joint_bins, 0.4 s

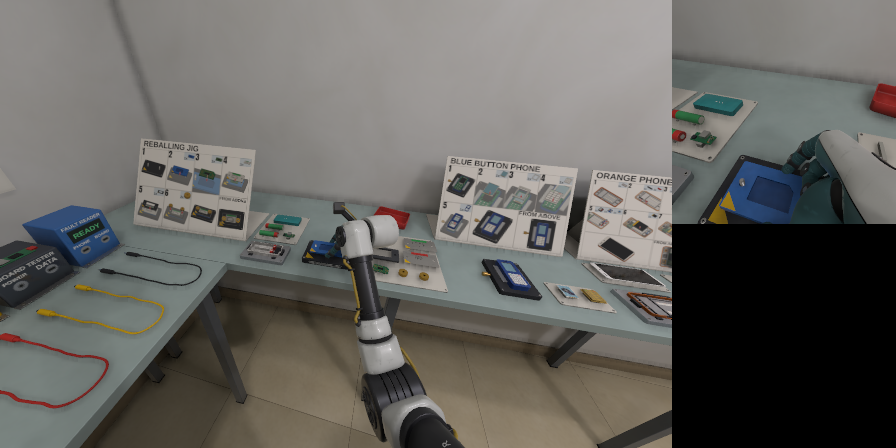R joints 50 4 95 11 -86 43, 686 -206 32, 27 51 -82, 88 -47 0, 35, tips 15 13 124, 15 80 125, 6 45 63, -10 42 56, -22 42 51. Torso joints 202. Base. Camera 171 -32 461, 80 -29 -53, -31 -95 5

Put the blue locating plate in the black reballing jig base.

127 128 128 128 130 128 54 128 115 131 127 140 131 128 128 128 128 128 128 128 128 128 128 128 128 128
